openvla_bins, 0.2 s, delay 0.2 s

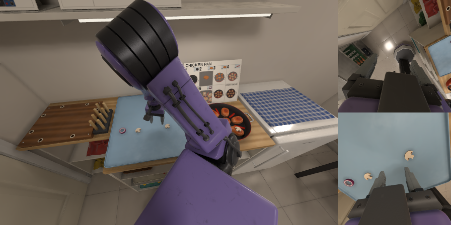R -70 50 659, 1 66 75, 99 10 -10, 55. L -546 196 102, 0 66 75, 58 -61 54, 94. Base. Head -54 49. Camera 612, 0 -66 -75

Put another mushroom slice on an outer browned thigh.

101 138 134 128 126 126 148 128 128 128 128 128 128 255 128 128 128 128 128
